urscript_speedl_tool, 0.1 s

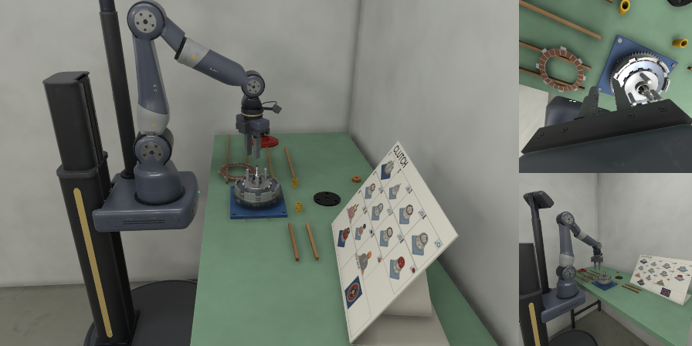R -24 522 1209, -1 100 -1, 66 -1 -75, 29. Base. Camera 653, 0 44 90, 100 0 0

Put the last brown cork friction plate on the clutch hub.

speedl(in_tool([0.027, -0.166, 0.132, 0.07, -0.02, 0.62]), a=5)
rq_move(187)
set_base([0.000, 0.000, 0.00])
